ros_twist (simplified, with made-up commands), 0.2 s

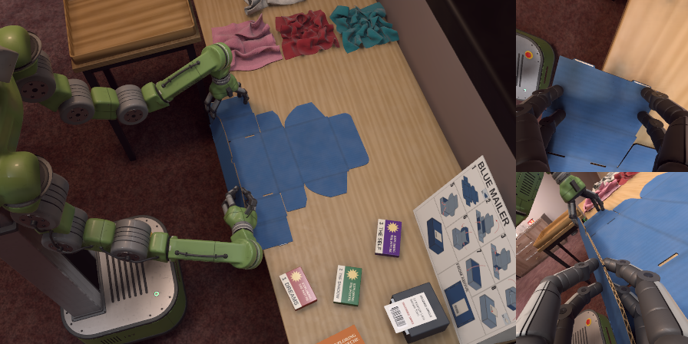R 538 -108 809, 9 93 -37, 82 -28 -50, 2, tips 18 -11 147, 18 7 147, -18 11 147, -18 -6 147. L 583 251 777, 0 0 -100, 94 34 0, 100, tips 18 58 147, 18 -58 146, -18 -59 146, -18 59 146. Base. Camera 529 -974 2398, 5 50 -86, 97 -25 -9

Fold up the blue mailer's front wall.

right_twist: {linear: {x: -0.067, y: -0.001, z: 0.028}, angular: {x: -0.03, y: -1.38, z: 0.25}}
right_gripper: {position: 0.006}
right_thumb: {thumb_x: -0.001, thumb_y: -0.015, thumb_z: 0.000}
right_index: {index_x: 0.000, index_y: 0.015, index_z: -0.002}
right_middle: {middle_x: 0.000, middle_y: 0.016, middle_z: 0.001}
right_ring: {ring_x: 0.000, ring_y: -0.008, ring_z: 0.000}
left_twist: {linear: {x: -0.002, y: 0.000, z: 0.002}, angular: {x: 0.00, y: 0.00, z: 0.00}}
left_gripper: {position: 0.100}
left_thumb: {thumb_x: 0.000, thumb_y: 0.000, thumb_z: 0.000}
left_index: {index_x: 0.000, index_y: -0.001, index_z: 0.005}
left_middle: {middle_x: 0.000, middle_y: 0.000, middle_z: 0.000}
left_ring: {ring_x: 0.000, ring_y: 0.000, ring_z: 0.000}
cmd_vel: {linear: {x: 0.000, y: 0.000}, angular: {z: 0.00}}
